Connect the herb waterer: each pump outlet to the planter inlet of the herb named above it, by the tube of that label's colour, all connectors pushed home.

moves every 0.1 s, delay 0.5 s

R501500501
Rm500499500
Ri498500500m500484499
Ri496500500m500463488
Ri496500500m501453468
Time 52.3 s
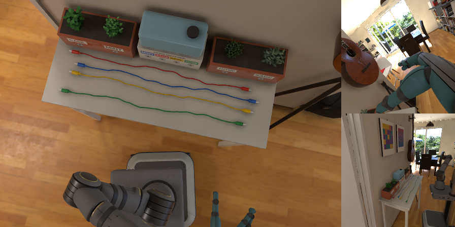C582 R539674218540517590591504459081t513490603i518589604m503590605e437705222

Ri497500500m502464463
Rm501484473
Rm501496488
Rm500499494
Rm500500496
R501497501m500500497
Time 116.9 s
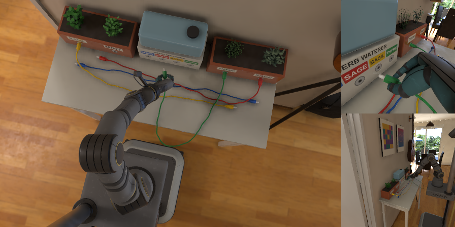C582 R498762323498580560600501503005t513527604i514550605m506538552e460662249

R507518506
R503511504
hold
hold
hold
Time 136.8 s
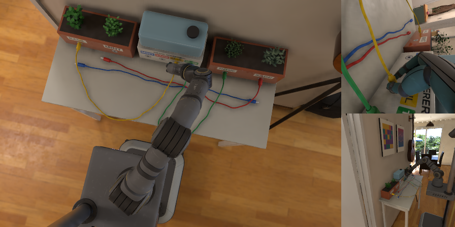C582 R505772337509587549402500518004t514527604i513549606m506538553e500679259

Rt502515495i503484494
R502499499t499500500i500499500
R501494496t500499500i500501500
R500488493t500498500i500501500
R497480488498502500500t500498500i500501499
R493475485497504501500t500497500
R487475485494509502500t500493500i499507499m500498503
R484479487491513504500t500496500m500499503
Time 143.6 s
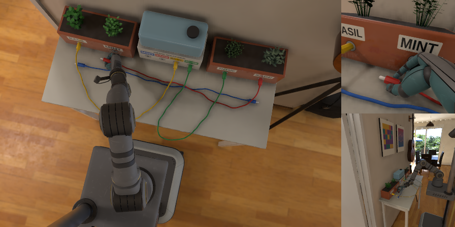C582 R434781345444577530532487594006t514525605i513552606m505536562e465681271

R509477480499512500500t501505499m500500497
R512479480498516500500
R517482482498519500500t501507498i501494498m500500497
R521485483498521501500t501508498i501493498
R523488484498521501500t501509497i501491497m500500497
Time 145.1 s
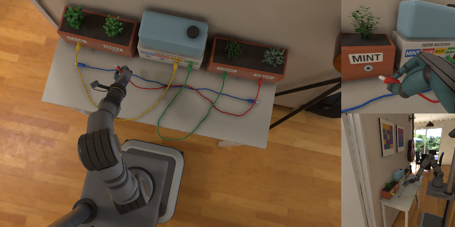C582 R452765329467578553579492560004t514527604i513550605m506537554e458663251

R529505501499522502500
R529506503499522502500
R529507503499521502500
R528507503499521502500
R527508503500520502500
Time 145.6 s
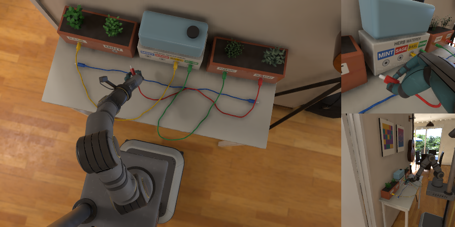C582 R467764327486579560596496528005t515526604i513550605m506537554e458663251

R527508506500517501500
R526510508500513501500
R520510510
R513509509500503500500
R507506506500501500500
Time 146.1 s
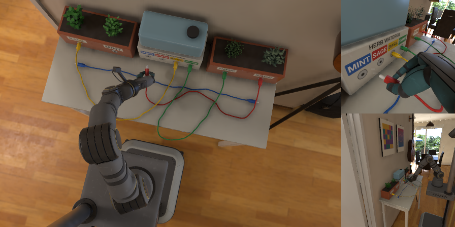C582 R480767328504580560600499495005t515526604i513550605m506537555e458667257

hold
hold
hold
R501499504497500501500
R503498507494499501500
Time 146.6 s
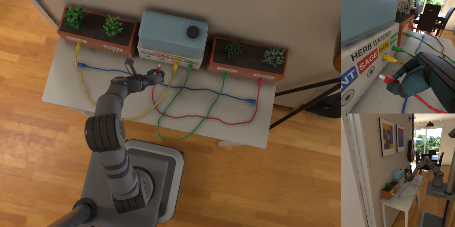C582 R489772331512580559598500480005t515526604i513550605m506537555e459672262

R504498510493499501500
R504498510495499501500
R503499509
R503500507499500501500
R502500506
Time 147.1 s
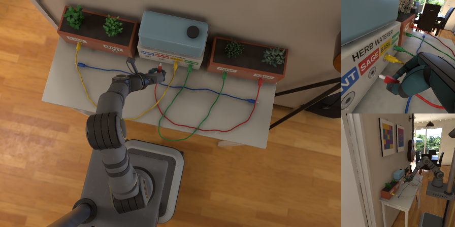C582 R489772333511582557598500480005t515526604i513550605m506537555e460672263

R502500505
R502499505
R502499504
R501499503
R501500502t500505499i501494498
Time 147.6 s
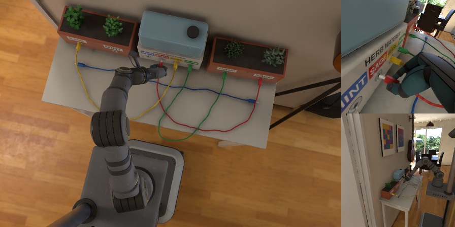C582 R491772336510584553598500481005t515526604i513550605m506537555e462674264

Rt500507499i501492498
Rt501508498i502491497m500500499
Rt502509498i502490497
Rt502513496i502486495
R500500502499500500500t503521492i504478490
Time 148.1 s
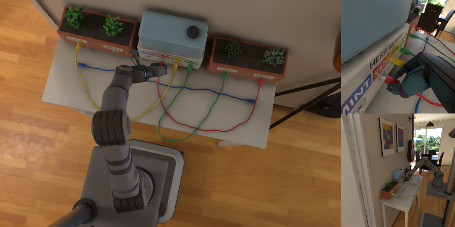C582 R491772338510584553598500481005t513526604i513551605m506537555e462674265

R500499503498501500500t504526489i505474487
R500499505497501501500t504527488i505473486m500501499
R500499507
R500500509498500501500
R500500510i505473486
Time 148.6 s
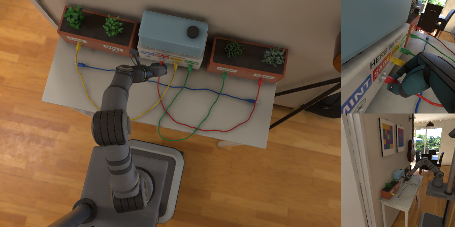C582 R491772338510584553598500481003t513527604i513550605m506537554e462674265

R499500510
R499500511
R500500512
R500500513
R500501511t507525489
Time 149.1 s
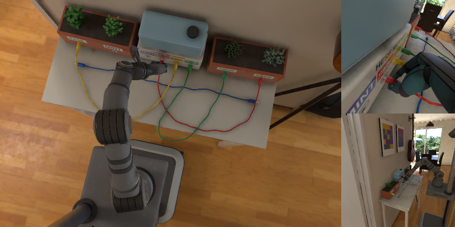C582 R491772339510586549598500479003t513529604i513550605m506538553e463675266

R499501509501499500500t505525488
hold
hold
hold
R498503504
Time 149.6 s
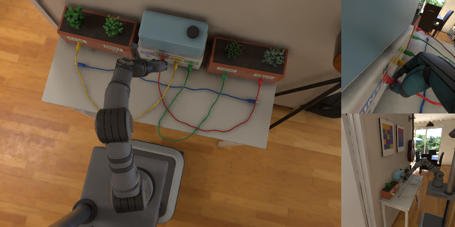C582 R491771341511587549598500479002t511529604i513550605m506538553e464676267

R498503501
R498503499
R497503498
hold
hold
hold
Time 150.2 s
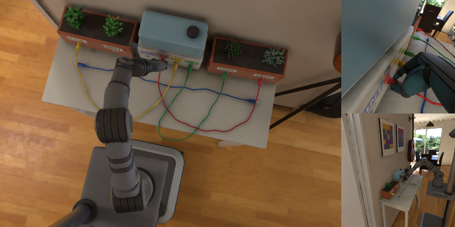C582 R491771342511586549598500479001t509530603i513550605m506538553e464676267

Rt502513496i502485495
R498501501t499500500i500499500
R497497498t500499500i500501500
R497491494t500498500
R495482488500498500500t500498500i500500499
R493475484500496500500t500497500i500501499
R489475483500490500500t501492501i500507500m500498503
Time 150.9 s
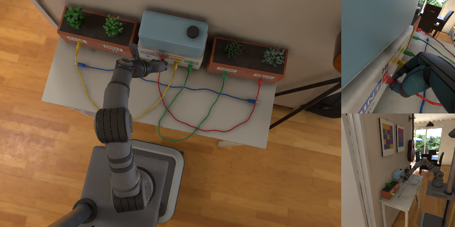C582 R491771341511586550598500479002t511530603i513550606m506538553e463676267

R484479484501485500500m500499503
R480486486501481500500m500498506
R478491487501480500500t501497500m500499506
R477495489501479500500m500500505
R476497490501479500500m500501503
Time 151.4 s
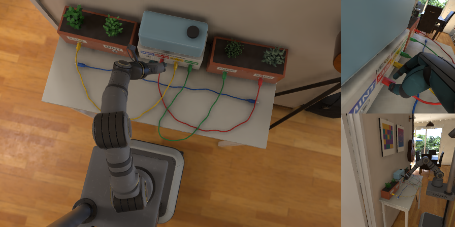C582 R488764337509586550599500483006t511527604i513553605m506538553e464669259

R475498491501478501500m500501502
R475499492500478501500
R475499493500479501500
R475499494501479500500
R475499495501479501500
